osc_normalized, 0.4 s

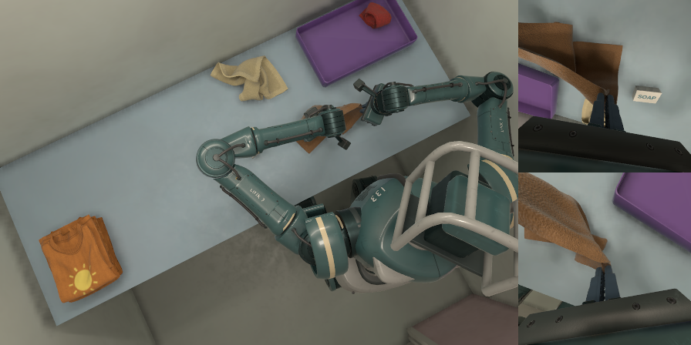R 386 -66 914, 19 5 -98, 79 -60 12, 4. L 375 126 956, 26 7 -96, -37 93 -3, 4. Base. Camera 129 351 2061, 13 -4 -99, -25 -97 0

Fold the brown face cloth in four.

[0.084, -0.001, 0.160, -0.030, -0.114, 0.288, 1.00, 0.102, 0.027, 0.208, 0.013, -0.090, 0.008, 1.00, 0.000, 0.000, 0.000]
